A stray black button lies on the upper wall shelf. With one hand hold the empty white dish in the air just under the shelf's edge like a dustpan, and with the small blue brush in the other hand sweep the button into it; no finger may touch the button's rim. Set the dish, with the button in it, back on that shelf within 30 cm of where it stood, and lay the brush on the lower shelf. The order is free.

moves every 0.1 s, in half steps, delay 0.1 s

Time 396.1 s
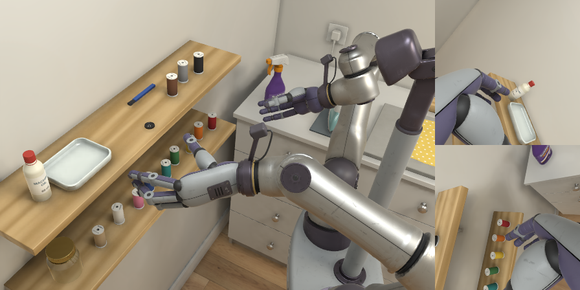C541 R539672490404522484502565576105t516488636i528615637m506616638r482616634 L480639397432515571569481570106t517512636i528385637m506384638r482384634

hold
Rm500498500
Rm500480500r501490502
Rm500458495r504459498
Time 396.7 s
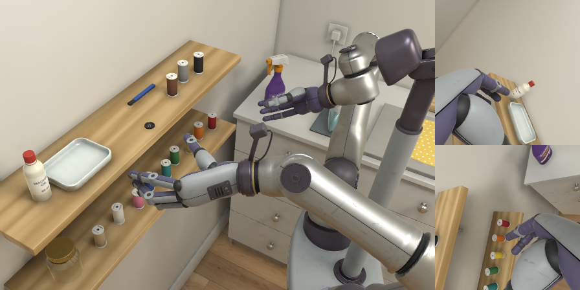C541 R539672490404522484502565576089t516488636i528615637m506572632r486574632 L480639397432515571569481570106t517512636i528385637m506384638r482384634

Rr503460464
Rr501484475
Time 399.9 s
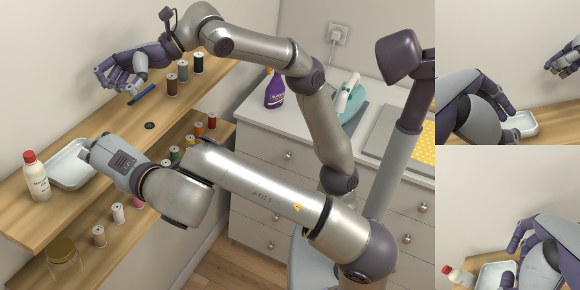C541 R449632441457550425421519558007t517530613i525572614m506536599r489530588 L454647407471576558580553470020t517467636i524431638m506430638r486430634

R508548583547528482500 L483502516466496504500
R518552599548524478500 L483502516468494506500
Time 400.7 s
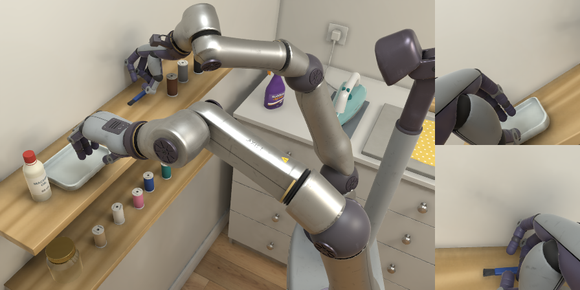C541 R459654481467592479443498582006t517530613i525570614m506536599r489530588 L446649411462590523579544458020t517467636i524431638m505430638r486430634

R498524527 L487510505
R494516516501500494500i500505501
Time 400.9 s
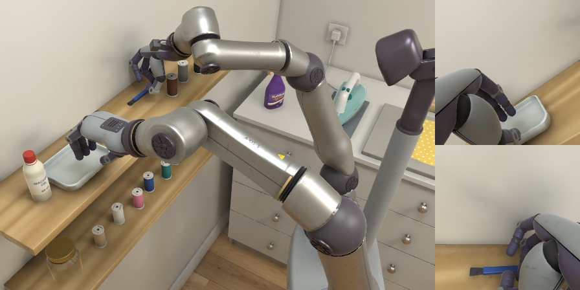C541 R459656483468593484445496583005t517530613i525567613m506536599r489530588 L445650411462590521579543457020t517467636i524431638m506430638r486430634

Ri501506501
Ri501508501
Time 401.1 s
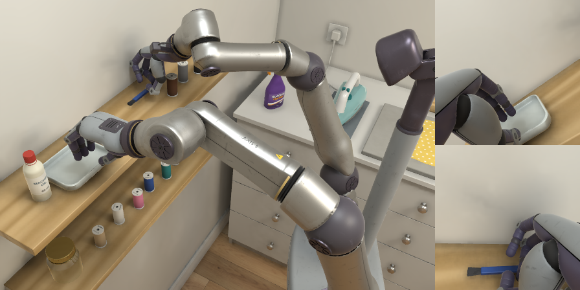C541 R459656484468594485445495583005t517530613i525567613m505536599r489530588 L445650412462590521579544457020t517467636i524431638m505430638r486430634

Ri501509501
Ri501510501
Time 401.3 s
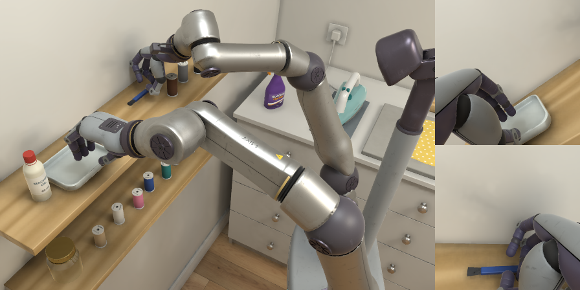C541 R459656483468594485445494583005t517530613i525567613m505536599r489530588 L445650412462590521579544457020t517467636i524431638m505430638r486430634

Ri501510502 L499502502
Ri501511502 L497502503
Ri501511502
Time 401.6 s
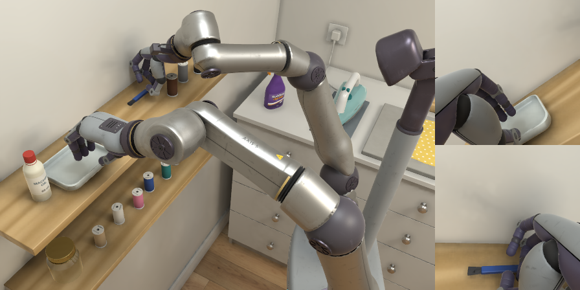C541 R459657483468594485445494583005t517530613i525568613m505536599r489530588 L445650412462590521579544457020t517467636i524431638m506430638r486430634

Ri501512502
hold
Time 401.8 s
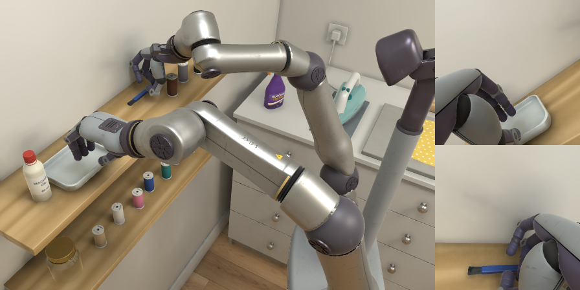C541 R459657483468593485445494584006t517530613i525570614m505536599r489530588 L445650412462590521579544457020t517467636i524431638m506430638r486430634

Ri501512502
R493506514494500493500
R493506514494506493500
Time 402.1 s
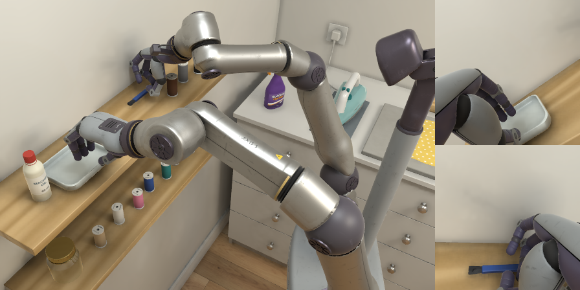C541 R459657483468593485445494584007t517530613i525571614m505536599r489530588 L445650412462590521579544457020t517467636i524431638m505430638r486430634

R495504512494512493500i501511501
R498504511492520494500i501511501
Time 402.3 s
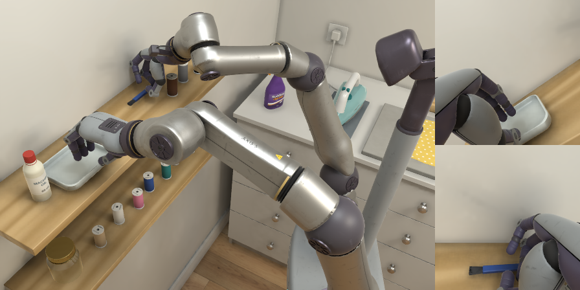C541 R459657483467594487450494586008t517530613i525573615m506536599r489530588 L445650412462590521579544457020t517467636i524431638m505430638r486430634

R500504508493524496500
R499504506495520495500i501507500
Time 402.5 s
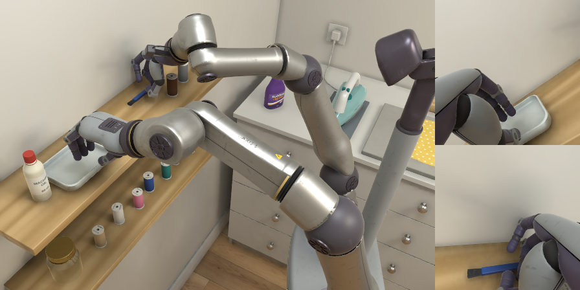C541 R459657484466594489458496591010t517530613i526578615m505536599r489530588 L444650412462590521579544457020t517467636i524431638m505430638r486430634

R501502504495514497500i500503500
Ri500499500
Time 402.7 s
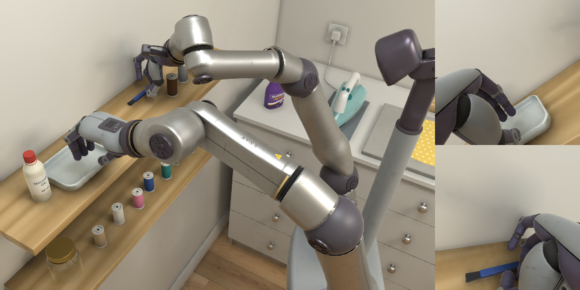C541 R460657484466594490464496593012t517530613i526581615m505536599r489530588 L444650412462590521579544457020t517467636i524431638m506430638r486430634

Ri500497500
Ri499493499
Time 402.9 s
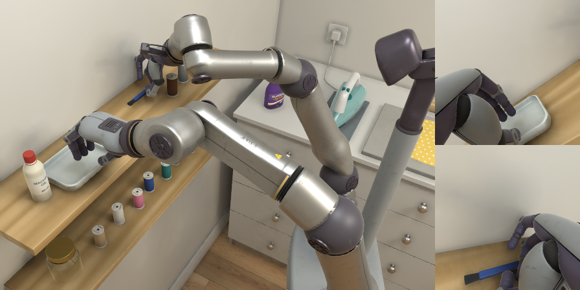C541 R460657484467594490464498593011t517530613i526579615m506536599r489530588 L444650412462590521579544457020t517467636i524431638m506430638r486430634

R500502498500500498500i499493499
hold
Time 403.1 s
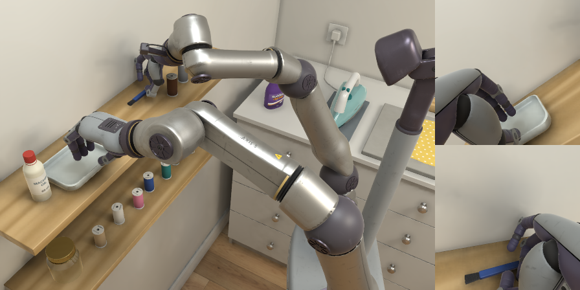C541 R460658484467594490464498593009t517530613i525575615m505536599r489530588 L444650412462590521579544457020t517467636i524431638m506430638r486430634

hold
R502508500i500499500 L500512500
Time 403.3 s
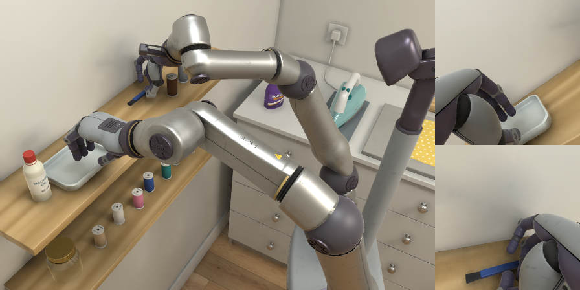C541 R460658484467594490464498593008t517530613i525572614m506536599r489530588 L444650412462590521579544457020t517467636i524431638m506430638r486430634

R502520500 L502526500
R502522500 L504530499500500502500
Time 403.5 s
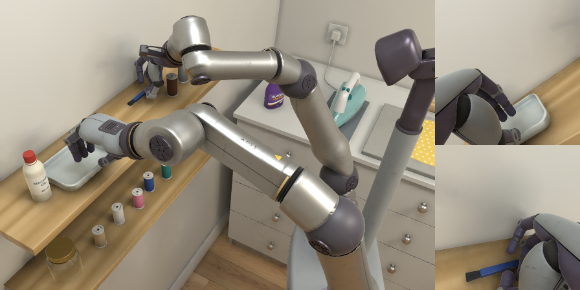C541 R460660484467594490464498593007t517530613i525572614m505536599r489530588 L445653412462590521579543457020t517467636i524431638m505430638r486430634

R502518500 L501526498
R502512500 L500520498
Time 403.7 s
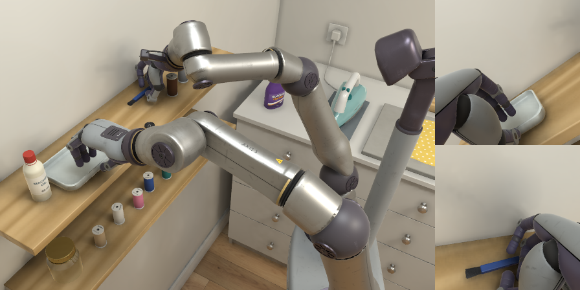C541 R460662484467594490464498593007t517530613i525572614m506536599r489530588 L445656412461590521579544457020t517467636i524431638m506430638r486430634

R500510500 L500514500
hold
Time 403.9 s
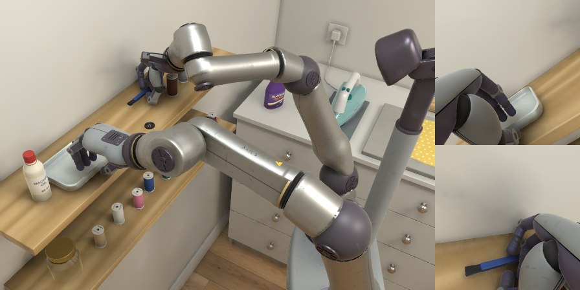C541 R460663484467594489464498593007t517530613i525572614m506536599r489530588 L445657412461590521579544457020t517467636i524431638m505430638r486430634

L500502500
R500500500
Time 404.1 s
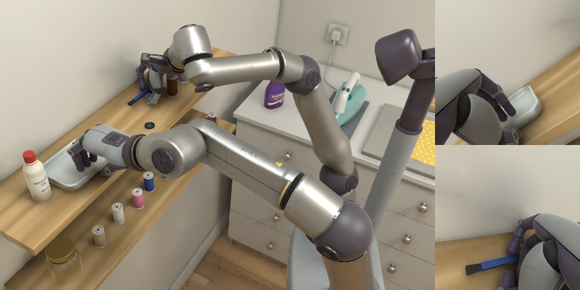C541 R460663484467594489464498593007t517530613i525572614m505536599r489530588 L445658412461590521579544457020t517467636i524431638m506430638r486430634

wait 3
L502500500
hold
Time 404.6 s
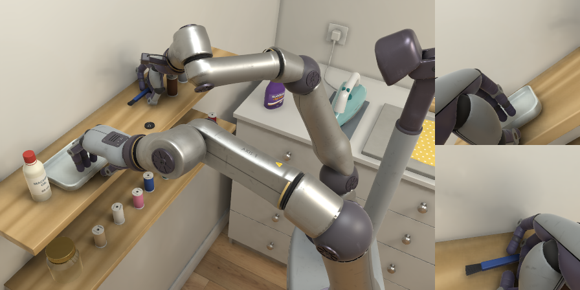C541 R460663484467594489464498593007t517530613i525572614m505536599r489530588 L445658412461590521579544457020t517467636i524431638m506430638r486430634

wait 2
R500502500
R500504500
R500500500
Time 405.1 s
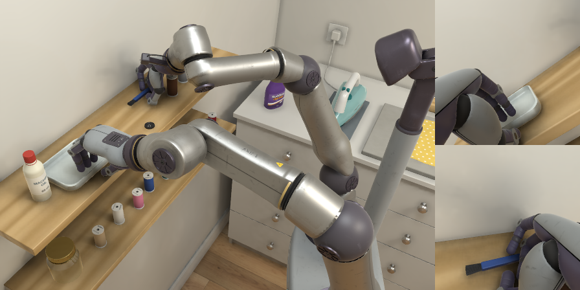C541 R460663484467594489464498593007t517530612i525572614m505536599r489530588 L445658412461590521579544457020t517467636i524431638m505430638r486430634

hold
hold
hold
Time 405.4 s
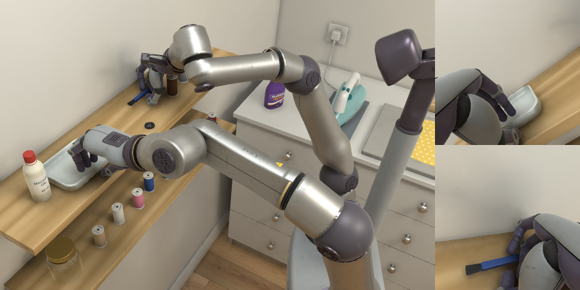C541 R460663484467594489464498593007t517530613i525572614m505536599r489530588 L445658412461590521579544457020t517467637i524431638m505430638r486430634

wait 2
Lt500499500i500501500m500502500r500503500
L500502500t500496500i500504500m500505500r500506500
L500504500
Rt500500501 Lt500496500i500504500m500505500r501506500
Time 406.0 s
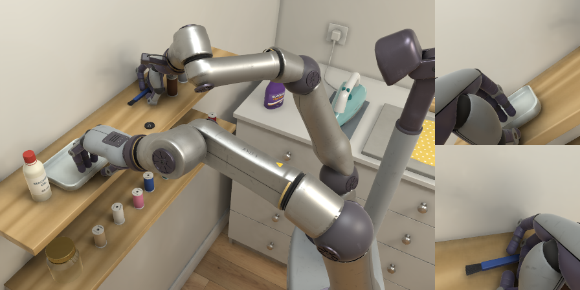C541 R460663484467594489464498593007t517530613i525572614m505536599r489530588 L445658412461590521579544457015t517464637i524433638m505433638r487434634

L500502500t500497500i500504500m500505500r500506500
L500504500t500497500i500504500m500505500r500506500
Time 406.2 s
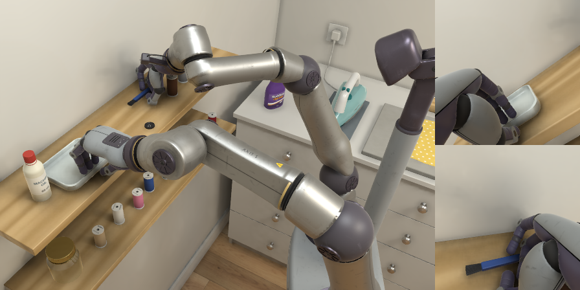C541 R460663484467594489464498593007t517530613i525572614m505536599r489530588 L445658412461590521579544457011t517463637i524435638m505435638r487436634

Lt500496500i500504500m500499500r500501500
Li500499500
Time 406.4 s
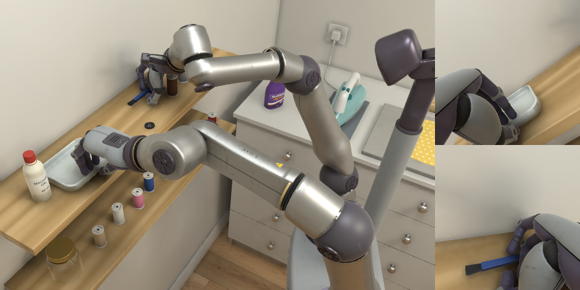C541 R460663484467594489464498593007t518530613i525572614m506536599r489530588 L445658412461589521579545457007t517460637i523437638m505437638r487439634

Rt499500500 Lt500496500
Lt499496501
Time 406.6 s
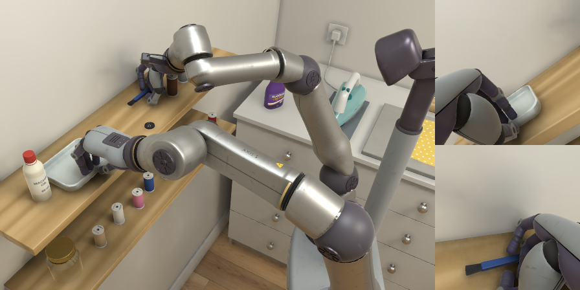C541 R460663484467594489464498593007t517530613i525572614m505536599r489530588 L445658412461590521579545457006t517458637i524436638m506435638r487438634

Lt499496500
Rt500503500i500497500 Lt500500499i500501500m500501500r500502499
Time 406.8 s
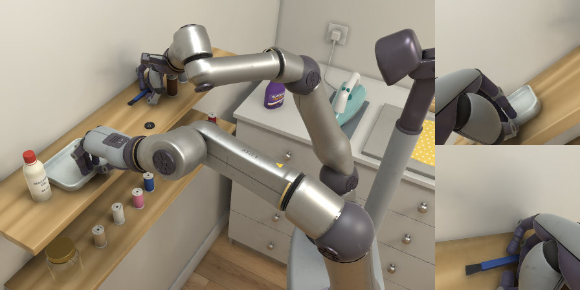C541 R460663484467594489464498593007t517530613i525572614m505536599r489530588 L445658412461590521579545457005t517457637i524436638m505435638r487438634

Rt500505500i500495500 Lt501495498i500504499m500503499
Ri500495500 Lt501495498
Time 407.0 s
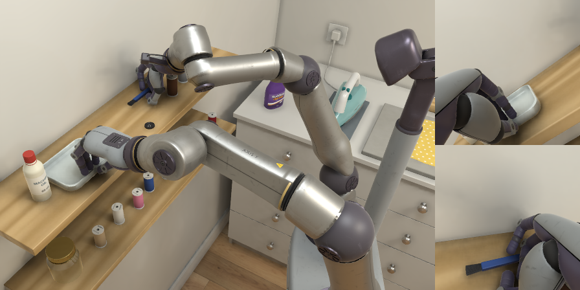C541 R460663484467594489464498593006t517531613i525571614m505536599r489530588 L445658412461590521579545457004t516456637i524436638m505435638r487438634

Ri500495500 Li500504499
Rt500502500i500495500 Lt500495498i500504499
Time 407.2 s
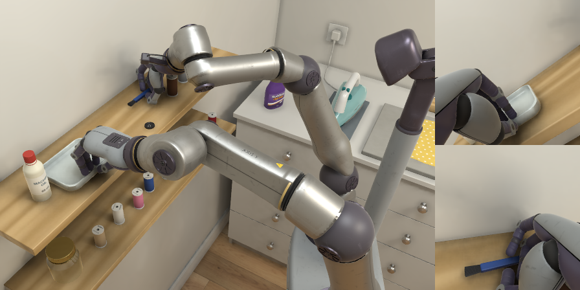C541 R460663484467594489464498593001t517535613i525567614m505536599r489530588 L445658412461590521579545457002t517455636i523437638m505436638r487438634

Ri500495500 Lt500494498i500505499m500503499
Rt500502500i500495500 Lt500493498r500502499
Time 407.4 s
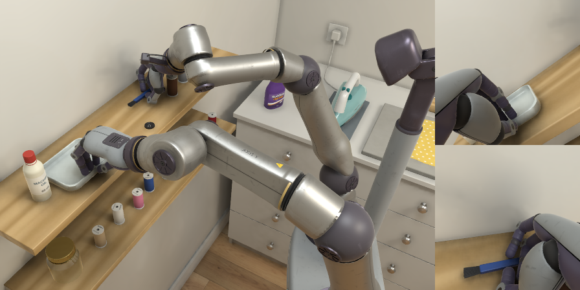C541 R460663484467594489464498593000t517536613i524564614m505536599r489530588 L445658412461590521579545457001t517454636i523437638m505436638r487438634

Ri500497500 Lt501492498i500506498
Rt500502498i500498498m500500498r500500499 Lt501491497m500504499
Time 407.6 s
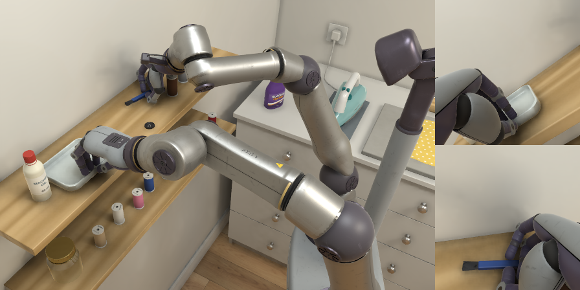C541 R460663484467594489464498593000t517536613i524562615m505536599r489530588 L445658412461590521579545457001t517454636i523437638m505436638r487439634

Rt501505497i500496496m500498495r500499495 Lt501490496i499507497m500505498
Rt501505497i500495496m500498495 Lt501489496i499508497
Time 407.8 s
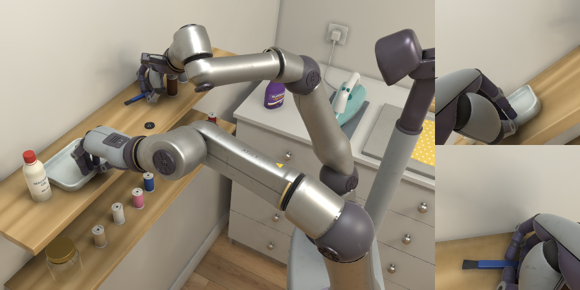C541 R460663484467594489464498593000t517537613i524561614m506536598r489530588 L445658412461590521579545457000t517454636i523437638m506437638r487439634

Rt500502499i500498499m500498495r500499495 Lt501488496
Rt500502499i500497500m500498495r500499495 Lt501487495i499509497m500505498r500502499
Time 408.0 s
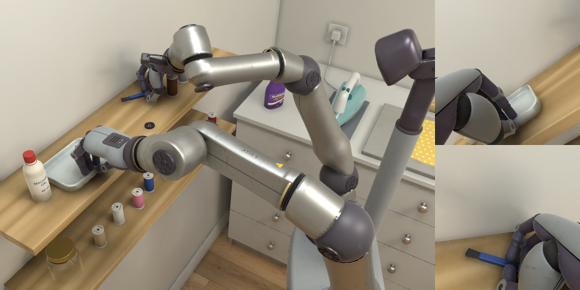C541 R460663484467594489464498593000t518539612i524560612m506535594r489530584 L445658412461590521579545457000t517454636i523438638m505437638r487439634

Rm500498495r500499495 Lt501486495
Rt500503499i500496499m500498495r500499495 Lt502485494i499510496m500506497
